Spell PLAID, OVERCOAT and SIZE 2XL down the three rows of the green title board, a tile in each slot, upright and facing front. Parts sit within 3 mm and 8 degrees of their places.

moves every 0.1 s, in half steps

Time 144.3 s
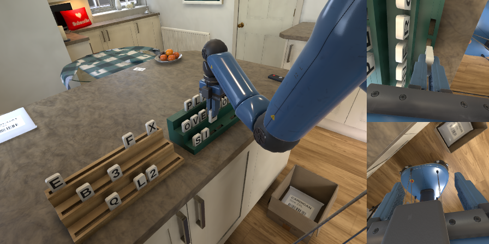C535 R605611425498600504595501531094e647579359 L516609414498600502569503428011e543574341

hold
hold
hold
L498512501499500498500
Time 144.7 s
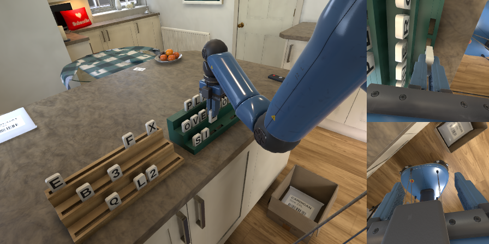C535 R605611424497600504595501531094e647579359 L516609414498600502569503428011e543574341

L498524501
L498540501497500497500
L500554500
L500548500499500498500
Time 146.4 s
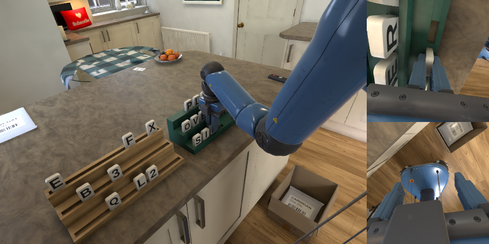C535 R605611424497600504595501531094e647579359 L516626414500600500569500428020e543575339

hold
hold
L502492499
L502480499
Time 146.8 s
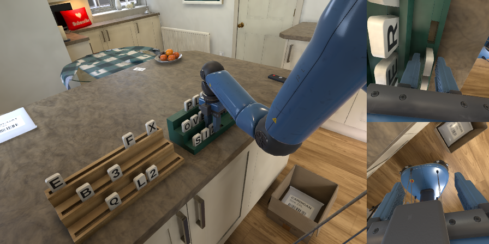C535 R605611424498600504595501531094e647579359 L516625414500600500569500428030e543575339

L494464495
L485444492
L467438479501500502500
L438444460504500505500
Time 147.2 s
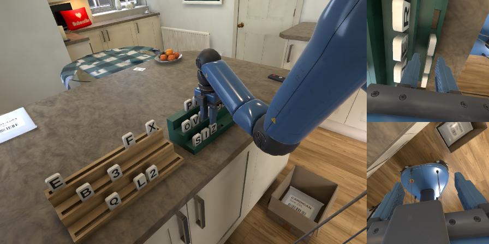C535 R605611425497600504595501531094e647579359 L510613410499600501569502428030e542575339

L416458443506500505500
L403472435504500505500
L397480433
L396480431503500503500
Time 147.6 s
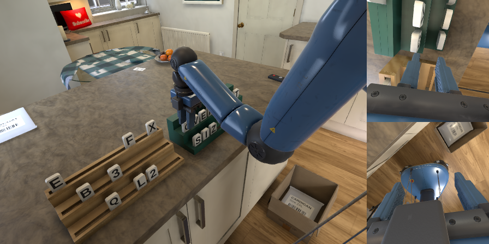C535 R605611424497600504595501531094e647579359 L488607396496600505569506428030e537576334

L397480433
L397482433501500504500
L397482433501500504500
L394480431501498504500
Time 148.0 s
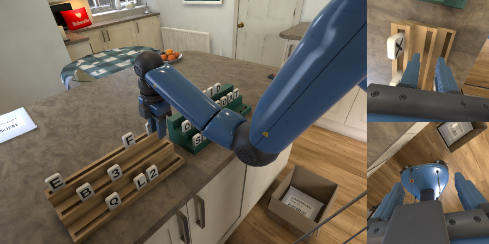C535 R605611424497600504595501531094e647579359 L465603381494600507569509428030e529574332

L394480431
L396480431498500501500
L397480433
L395480433498500499500
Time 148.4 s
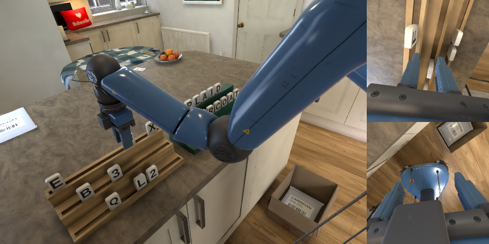C535 R605611424497600504595501531094e647579359 L442599366494600507569509428030e515569331

L395480433495500497500
L397480433492500494500
L398480432492500494500
L398480432493500496500
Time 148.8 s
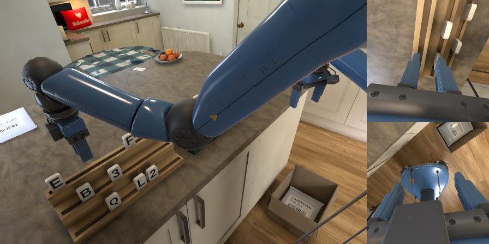C535 R605611424497600504595501531094e647579359 L419594351499600502569502428030e496557329

L406486438495500497500
L423494450
L444502465
L469510480
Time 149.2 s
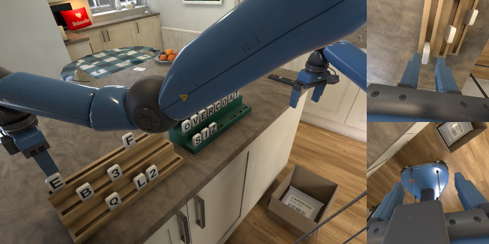C535 R605611424497600504595501531094e647579359 L403594340501600500569500428030e482543326

L488512493
L496506499
hold
hold
hold
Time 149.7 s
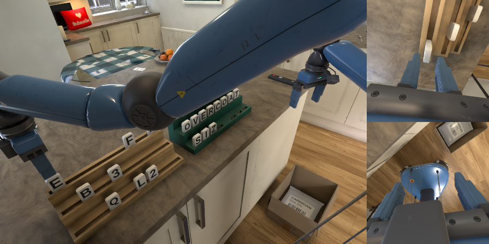C535 R605611424497600504595501531094e647579359 L402595340500600500569500428030e481541325

L500508500
L501520502
L501534502
L500544500
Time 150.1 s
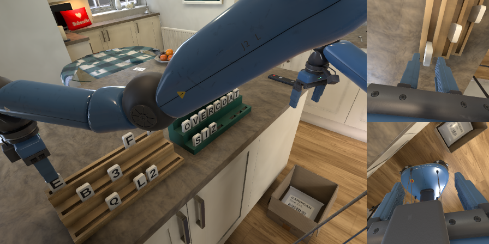C535 R605611424498600504595501531094e647579359 L402600340500600500569500428030e481542325

L500536500
L500524500500500500470
L500514500
L500506500
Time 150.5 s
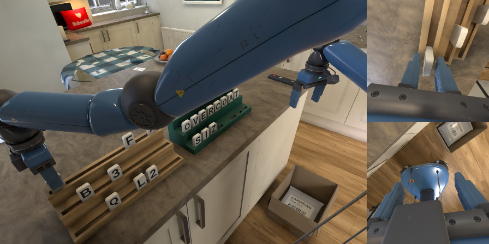C535 R605611424498600504595501531094e647579359 L402606340500600500569500428021e480541325

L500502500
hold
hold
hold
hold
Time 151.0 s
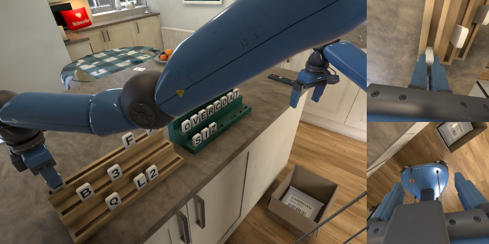C535 R605611424497600504595501531094e647579359 L402606340500600500569500428011e480541325

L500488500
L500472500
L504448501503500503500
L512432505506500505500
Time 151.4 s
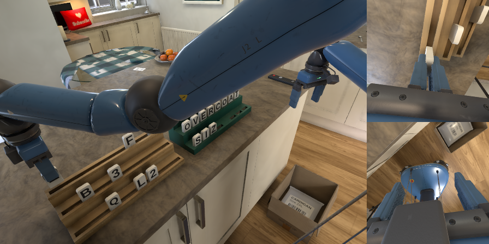C535 R605611424498600504595501531094e647579359 L403598341498600502569502428011e482543325

L532436516508500506500
L555450532509500508500
L582476551509500508500
L600498564509500508500
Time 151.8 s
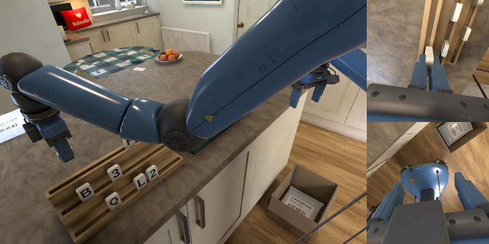C535 R605611424498600504595501531094e647579359 L417589349491599508569512428011e493555326

L610510569509500508500
L611512573508500506500
L611512573507500502500
L609512572505500503500
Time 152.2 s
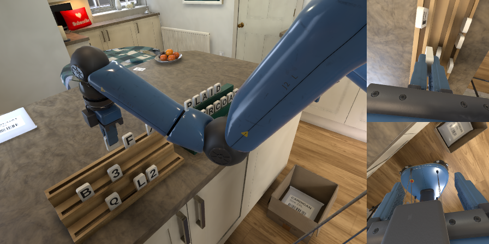C535 R605611424498600504595501531094e647579359 L441592365487598513568519429011e512568328

L609514572
L610514574502500501500
L610512574
L609512572
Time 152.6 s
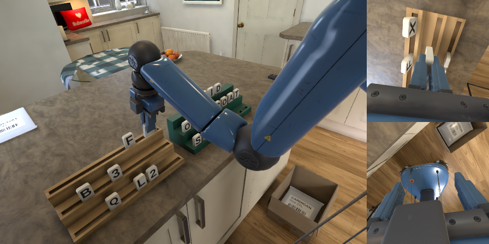C535 R605611424498600504595501531094e647579359 L465594381485598514568521430011e528575329

L609512572
L608510574
L608510574
L608512574499500496500
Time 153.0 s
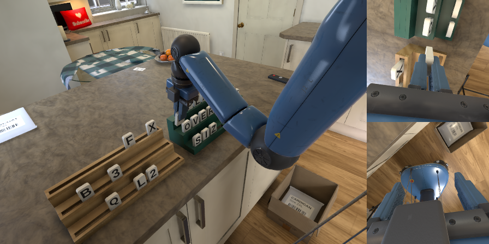C535 R605611424498600504595501531094e647579359 L489597397485598514568521430011e539577331

L608512574498500494500
L608512574496500495500
L606514575496502493500
L601518572493500492500
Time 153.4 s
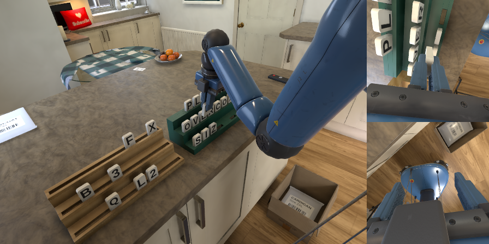C535 R605611424498600504595501531094e647579359 L513600413489599510568515429011e543576337

L583530561490500488500
L560540547488500487500
L533536528490500486500
L512528511490500488500
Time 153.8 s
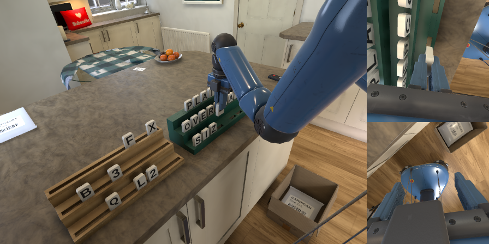C535 R605611425497600504595501531094e647579359 L524608422498600502569502428011e545573346

L501514504
L500504500
hold
hold
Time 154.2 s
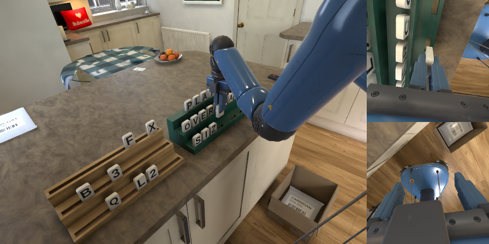C535 R605611424498600504595501531094e647579359 L524609422500600500570500428011e544572347

L500510500
L500524500
L500542500
L500556500
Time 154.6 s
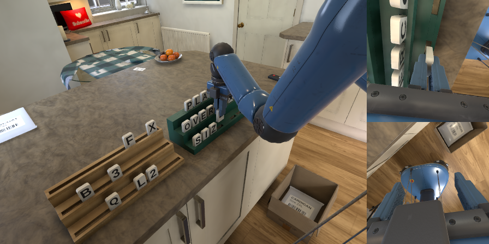C535 R605611424498600504595501531094e647579359 L524616422500600500570500428011e544572346

L500550500
L500534500
L500524500
L502520499
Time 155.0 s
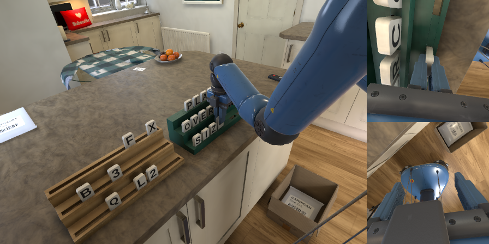C535 R605611424497600504595501531094e647579359 L524624422500600500570500428011e545573345

L502518499
L500514500
L500508500
hold
hold
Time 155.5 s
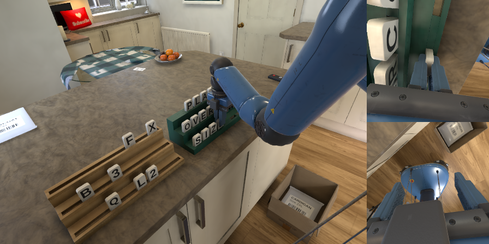C535 R605611424497600504595501531094e647578359 L524626422500600500570500428011e545573345

L500502500499500498519
hold
hold
hold
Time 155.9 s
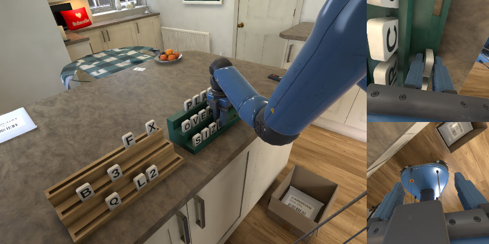C535 R605611424498600504595501531094e647579359 L524627422500600500570500428028e545573345

hold
hold
L499492498
L499482498
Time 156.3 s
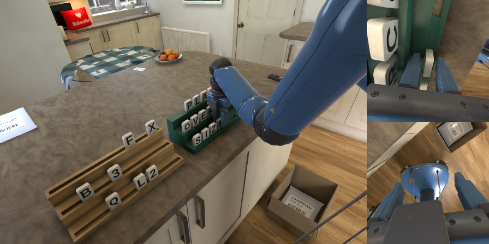C535 R605611424498600504595501531094e647579359 L524626422500600500569500428030e545573345

L497468497
L494452493
L479448479
L456456457
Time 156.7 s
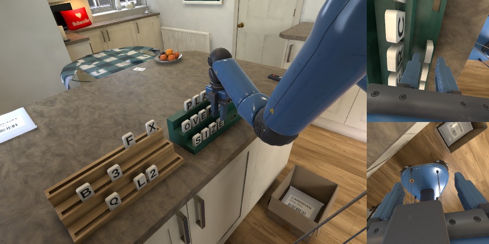C535 R605611425497600504595501531094e647579359 L522617420500600500569500428030e544573344

L436468438501500502500
L421480425503500503500
L417488416504500505500
L414488415
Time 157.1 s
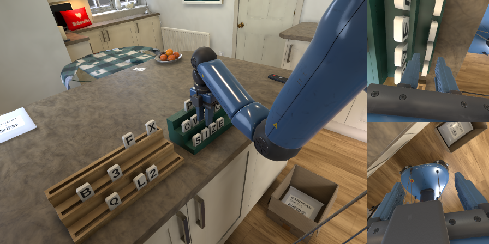C535 R605611424497600504595501531094e647579359 L505611404498600503569503428030e542576335

L415488417501500504500
L415490419501500504500
L415490417501500504500
L415488417501500504500
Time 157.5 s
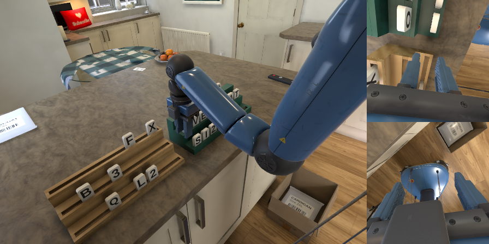C535 R605611424497600504595501531094e647579359 L486609385496600505569506428030e539577327

L415490417501500504500
L415492419501500504500
L422494427
L436502440
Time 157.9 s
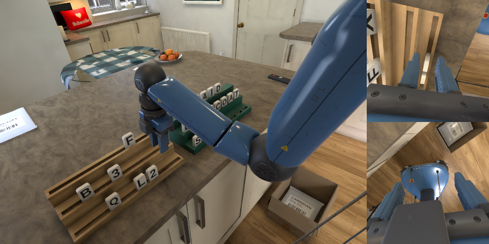C535 R605611424497600504595501531094e647579359 L468607368495600506569508428030e534577324

L456510457498500499500
L474514476494500495500
L489510491
L498504499498500499500
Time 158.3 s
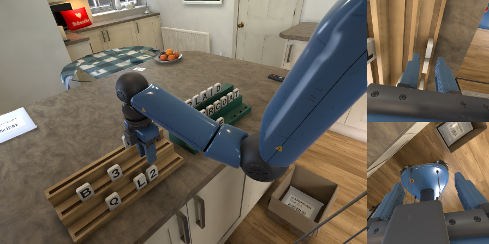C535 R605611424498600504595501531094e647579359 L461609361497600504569505428030e530576324

hold
L500500500
hold
L500508500498500501500
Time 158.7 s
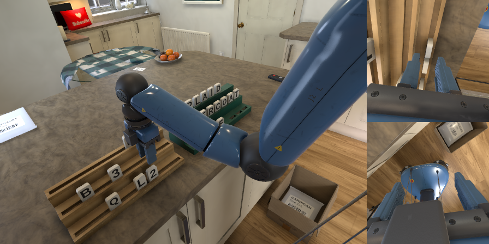C535 R605611424497600504595501531094e647579359 L461610361497600503569504428030e530576324

L500522500498500499500
L500542500497500497500
L500562500496500495500
L502562499497500497500
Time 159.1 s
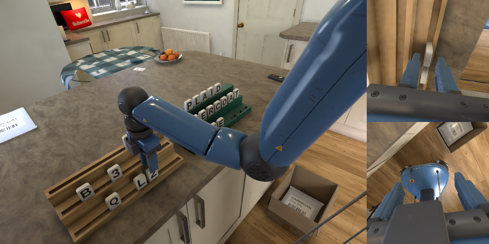C535 R605611424497600504595501531094e647579359 L461621361500600500569500428030e530576324

L500546500
L500528500500500500470
L500514500
hold
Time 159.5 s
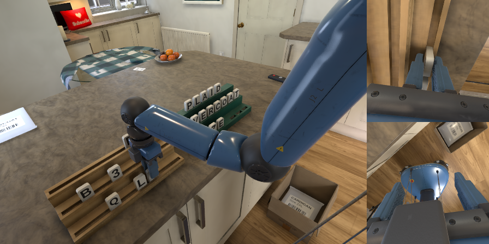C535 R605611424497600504595501531094e647579359 L461626361501600500569500428013e531576324

L502500499
hold
hold
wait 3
L500486500501500502500
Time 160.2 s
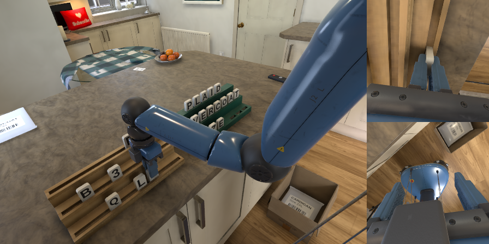C535 R605611424498600504595501531094e647579359 L462626361500600500569500428011e531576323

L500470500503500503500
L504448501506500505500
L511430507506500507500
L531432526506500505500
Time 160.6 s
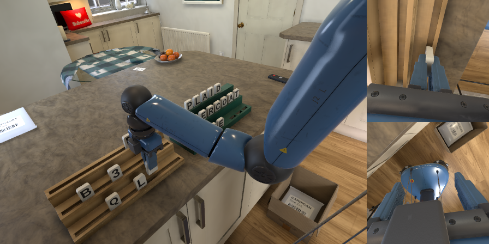C535 R605611424498600504595501531094e647579359 L463615362496600504569505428011e533577323

L552446547503500503500
L572468568
L588486585502500501500
L594494591
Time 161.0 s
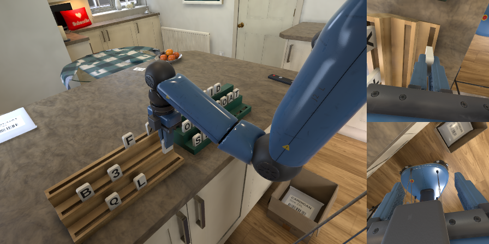C535 R605611424498600504595501531094e647579359 L478607376494600506569508428011e538578325

L596496592
L596496592
L594496593
L594498593
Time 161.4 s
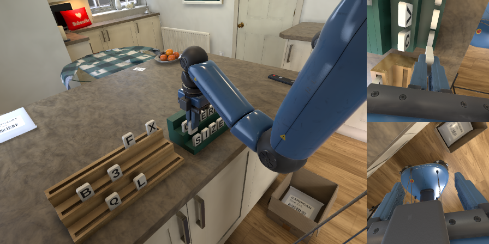C535 R605611424498600504595501531094e647579359 L499606397493600506569509428011e542577330

L594498593
L595496595
L595496595499500496500
L592496594496500495500
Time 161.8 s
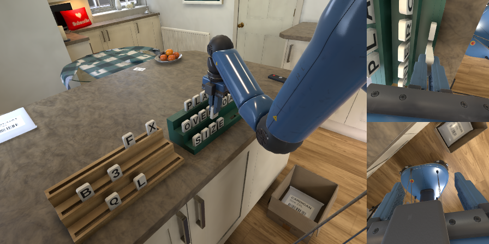C535 R605611424498600504595501531094e647579359 L520606417494600505569508428011e545574342

L589498590496500493500
L578504581496500493500
L563508565493500492500
L542514542
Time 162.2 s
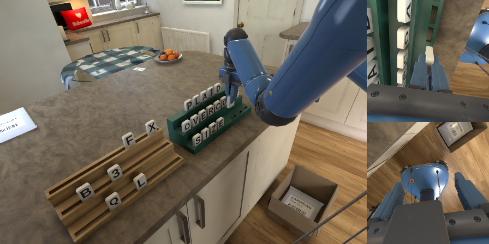C535 R605611425498600504595501531094e647579359 L538607435499600500569501428011e548567358

L521516521
L507510508
hold
hold
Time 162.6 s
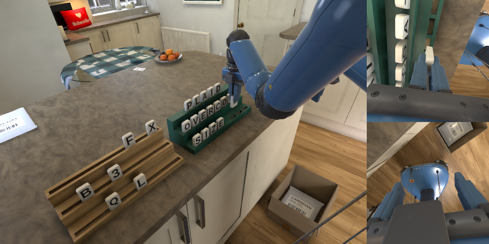C535 R605611424498600504595501531094e647579359 L541609438500600500569500428011e549566360

hold
L500512500
L500524500
L500542500
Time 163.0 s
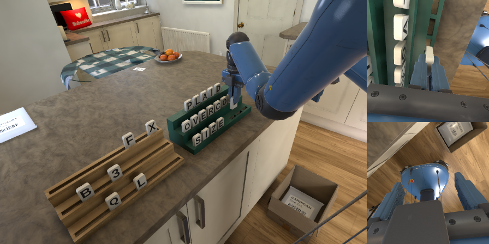C535 R605611424497600504595501531094e647579359 L541612438500600500569500428011e549566359

L498554501
L498548499
L500536500
L502526499
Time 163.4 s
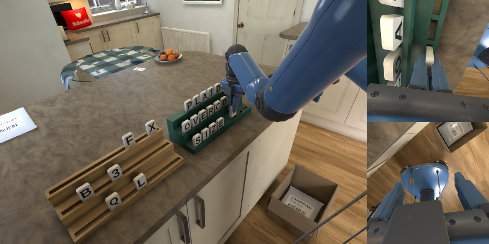C535 R605611424498600504595501531094e647579359 L540622438500600500569500428011e549567359

L502520499
L500518500
L500514500
L499506498
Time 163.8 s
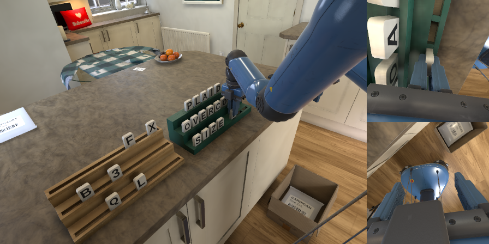C535 R605611424497600504595501531094e647579359 L540626438500600500569500428011e549567359

L499502498
hold
hold
L500500500500500500519
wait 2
